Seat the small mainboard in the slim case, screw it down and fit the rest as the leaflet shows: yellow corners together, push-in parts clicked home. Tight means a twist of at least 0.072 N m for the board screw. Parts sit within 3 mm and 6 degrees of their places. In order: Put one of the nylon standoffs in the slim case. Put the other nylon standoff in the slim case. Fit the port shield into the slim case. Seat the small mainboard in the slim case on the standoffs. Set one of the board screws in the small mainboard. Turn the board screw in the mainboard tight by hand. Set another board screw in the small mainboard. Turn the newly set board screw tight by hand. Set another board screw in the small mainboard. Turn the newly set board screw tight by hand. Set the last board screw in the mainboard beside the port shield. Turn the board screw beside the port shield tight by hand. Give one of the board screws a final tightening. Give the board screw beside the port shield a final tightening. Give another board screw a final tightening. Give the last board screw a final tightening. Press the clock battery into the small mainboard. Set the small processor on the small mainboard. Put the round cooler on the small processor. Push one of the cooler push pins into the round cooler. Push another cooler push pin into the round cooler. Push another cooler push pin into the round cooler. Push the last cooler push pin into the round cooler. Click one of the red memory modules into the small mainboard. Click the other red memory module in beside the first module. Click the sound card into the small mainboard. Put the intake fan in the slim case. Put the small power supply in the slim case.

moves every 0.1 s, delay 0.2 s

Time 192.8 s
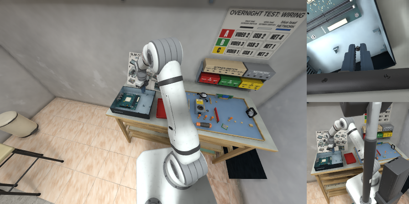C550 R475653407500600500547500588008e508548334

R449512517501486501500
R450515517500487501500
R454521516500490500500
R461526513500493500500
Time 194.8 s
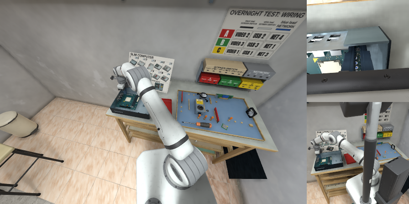C550 R440671418500600500522500598008e487577346

hold
R500505500500515500500
R500505500500530500500
R500505500500535500500
R500504500500533500515
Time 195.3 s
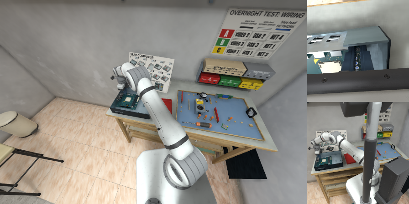C550 R440671418500600500542500591008e487577346

R500504500500521500505
R500504500500508500500
hold
hold
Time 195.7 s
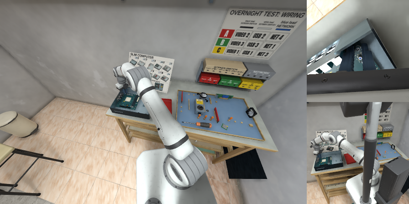C550 R440671418500600500568500573022e487577346

hold
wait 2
R501499500
R501496500500500500487
R500497500
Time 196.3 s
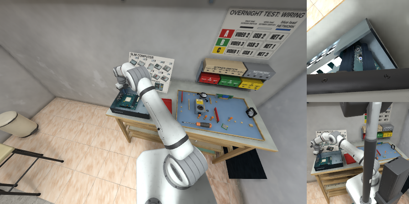C550 R440671418500600500568500573013e487576346

hold
hold
hold
hold
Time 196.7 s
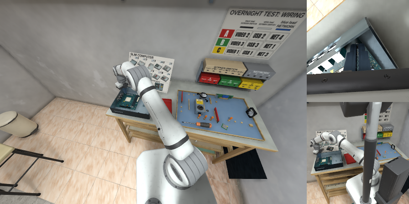C550 R440668418500600500568500573000e487576346

R500508500
R500511500500503500500
R500509500500522500500
R500508500500542500500
